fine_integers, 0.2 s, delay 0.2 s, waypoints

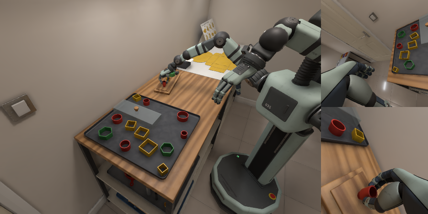R 496 -609 918, -2 -3 -100, 88 -48 0, 20, tips 12 22 104, 20 55 105, 5 55 105, -8 36 47. L 519 39 1224, 0 0 -100, -100 0 0, 81, tips 13 10 103, 18 -89 104, 3 -89 105, -11 -90 102. Base. Camera 894 395 1547, -27 -73 -63, -94 35 0
49560,-60887,91758,26890,15911,-444,2047,1173,2227,10446,1970,5534,10462,504,5534,10514,-834,3647,4685,51899,3937,122442,-22214,22211,48,8060,1262,1029,10332,1774,-8900,10427,335,-8949,10526,-1055,-9013,10209,0,0,0

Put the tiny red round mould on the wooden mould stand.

49617,-60853,90834,26884,15913,-445,614,1305,3420,10145,1910,5079,10383,503,5048,10344,-829,3512,4721,51905,3999,122433,-22215,22213,22,8060,1262,1029,10332,1774,-8900,10427,335,-8949,10526,-1055,-9013,10209,13,19,2
